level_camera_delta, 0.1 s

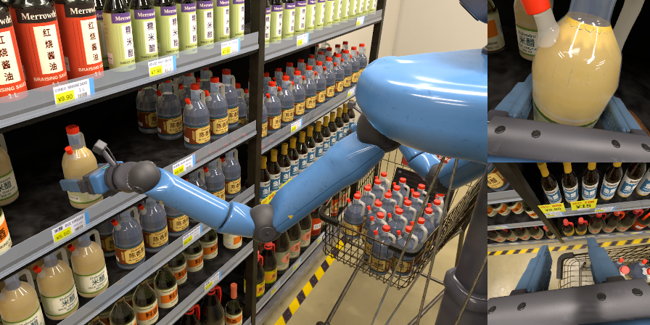R 383 685 1518, -55 78 32, 50 0 86, 52. L -417 546 980, -86 26 44, 46 0 89, 84. Camera 1769, 1 45 89, 100 -1 0

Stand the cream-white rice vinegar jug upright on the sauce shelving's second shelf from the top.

R501500500 L501499500500500500510
